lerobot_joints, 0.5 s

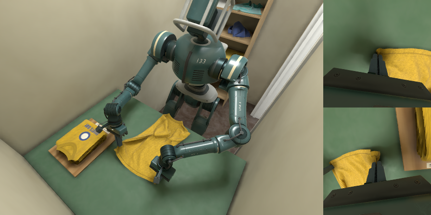R joints 43 12 -29 81 36 -96 31, 570 -115 846, 22 23 -95, 0 -97 -24, 3. L joints 68 29 -82 74 66 -71 46, 577 152 798, 21 -6 -98, -1 -100 6, 2. Torso joints 376. Base. Camera 824 320 1633, -56 -38 -73, -59 81 3
{"right_j1.pos": 42.6, "right_j2.pos": 12.4, "right_j3.pos": -28.6, "right_j4.pos": 80.9, "right_j5.pos": 36.3, "right_j6.pos": -95.6, "right_j7.pos": 30.7, "right_grip.pos": 3, "left_j1.pos": 67.9, "left_j2.pos": 28.9, "left_j3.pos": -82.0, "left_j4.pos": 74.2, "left_j5.pos": 65.9, "left_j6.pos": -71.2, "left_j7.pos": 46.5, "left_grip.pos": 2, "t1.pos": 376.2, "forward.pos": 0.0, "left.pos": 0.0, "turn_left.pos": 0.0}

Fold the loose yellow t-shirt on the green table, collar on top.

{"right_j1.pos": 42.6, "right_j2.pos": 12.4, "right_j3.pos": -28.6, "right_j4.pos": 80.9, "right_j5.pos": 36.3, "right_j6.pos": -95.6, "right_j7.pos": 30.7, "right_grip.pos": 1, "left_j1.pos": 68.0, "left_j2.pos": 28.8, "left_j3.pos": -82.0, "left_j4.pos": 74.2, "left_j5.pos": 65.9, "left_j6.pos": -71.2, "left_j7.pos": 46.5, "left_grip.pos": 0, "t1.pos": 376.2, "forward.pos": 0.0, "left.pos": 0.0, "turn_left.pos": 0.0}
